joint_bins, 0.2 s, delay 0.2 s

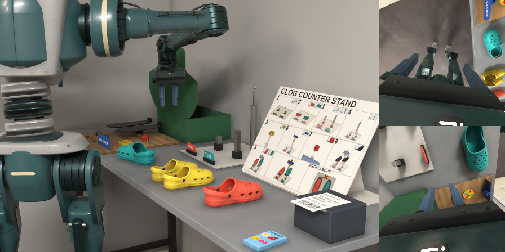R joints 95 67 -111 103 -92 74 10, 435 -354 984, 0 0 -100, -43 90 0, 37. L joints 107 24 -101 132 -81 77 -75, 271 51 1077, 0 0 -100, 0 -100 0, 110. Torso joints 493. Base. Camera -1431 -455 1294, 98 1 -21, 1 -100 -1

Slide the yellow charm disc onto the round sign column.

116 92 124 103 128 115 141 86 128 128 128 128 128 128 128 255 129 128 128 128
